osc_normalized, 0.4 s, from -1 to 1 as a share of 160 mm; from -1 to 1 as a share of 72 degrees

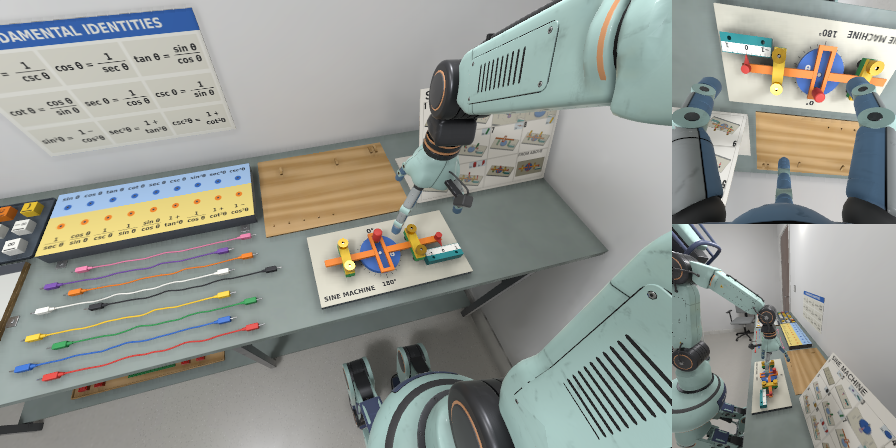R 346 -58 177, 1 -1 -100, 40 92 0, 142, tips 0 -82 146, 71 41 147, -71 41 147. Base. Camera 45 194 635, 53 -13 -84, -24 -97 0

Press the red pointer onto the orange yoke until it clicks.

[0.021, 0.051, 0.032, 0.000, 0.000, 0.000, -1.00, 0.000, 0.000, 0.000, 0.000, 0.000, 0.000, 0.000, 0.000, 0.000, 0.000, 0.000, 0.000]
